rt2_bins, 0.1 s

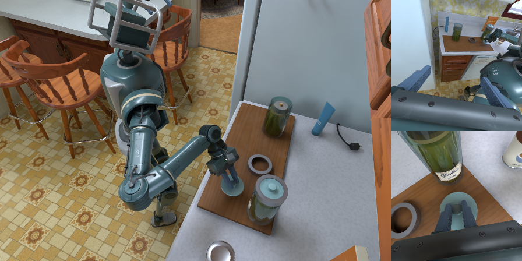R 300 -512 84, 27 -54 -80, -89 -45 0, 22. L 219 287 404, 43 -71 -55, -85 -52 0, 110. Base. Camera 53 -895 862, 18 64 -75, 96 -28 -1

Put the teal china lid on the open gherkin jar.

0 139 137 140 131 131 140 212 128 128 128 128 128 128 0 128 128 128
